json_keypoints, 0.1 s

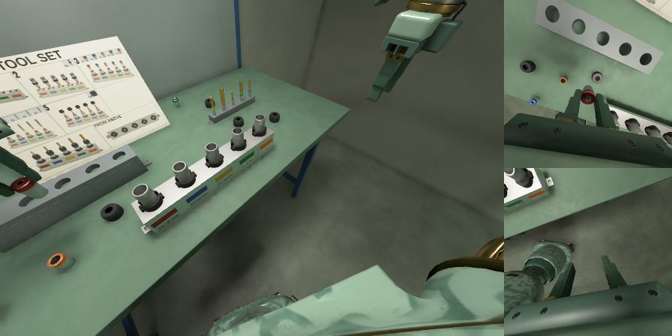R 433 -388 251, 0 0 -100, 36 -93 0, 49. L 466 290 192, 0 0 -100, 59 -81 0, 25. Base. Camera 195 -24 420, 59 -20 -78, -32 -95 0
{"right": {"points": [433.9, -388.0, 371.2, 420.9, -355.7, 251.2, 445.8, -420.2, 251.1]}, "left": {"points": [465.4, 290.1, 312.3, 478.8, 272.1, 192.3, 452.4, 308.6, 192.3]}, "base": [0.0, 0.0, 0.000]}

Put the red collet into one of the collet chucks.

{"right": {"points": [433.8, -388.1, 371.1, 420.8, -355.7, 251.2, 445.7, -420.2, 251.0]}, "left": {"points": [455.4, 239.9, 315.3, 463.1, 223.6, 195.3, 447.6, 255.1, 195.2]}}
